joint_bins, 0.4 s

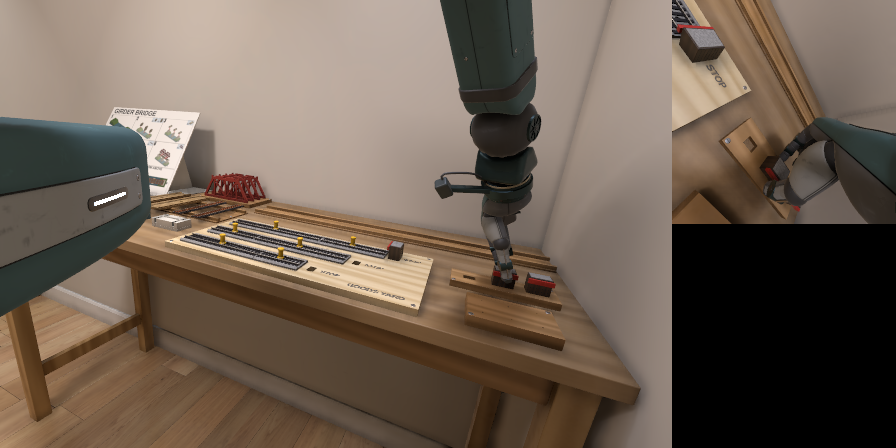R joints -36 53 86 9 -37, 590 371 38, 22 -29 -93, 42 89 -17, 21, tips 15 22 125, 15 72 126, 6 44 74. Torso joints 643. Base. Camera 280 -81 226, 6 96 -27, 100 -4 8

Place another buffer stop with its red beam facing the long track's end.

128 128 128 128 128 29 128 134 128 128 124 128 128 128 128 128 128 128 128
